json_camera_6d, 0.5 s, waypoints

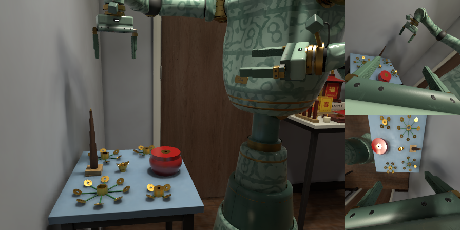R -187 -198 819, -2 97 23, -92 8 -39, 110. L 194 -130 608, -86 -7 51, 46 -54 70, 110. Base. Camera 383, 2 -97 -23
{"right": {"position": [-0.187, -0.198, 0.819], "rotation": [0.393, 0.219, -0.893, -0.920, 0.075, -0.386], "gripper": 0.110}, "left": {"position": [0.194, -0.130, 0.608], "rotation": [-0.229, -0.840, -0.493, 0.464, -0.539, 0.703], "gripper": 0.110}, "base": [0.000, 0.000, 0.000]}

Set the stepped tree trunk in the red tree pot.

{"right": {"position": [-0.208, -0.193, 0.796], "rotation": [0.391, 0.218, -0.894, -0.920, 0.076, -0.384], "gripper": 0.075}, "left": {"position": [0.165, -0.116, 0.631], "rotation": [-0.243, -0.884, -0.399, 0.539, -0.465, 0.703], "gripper": 0.110}, "base": [0.000, 0.000, 0.000]}
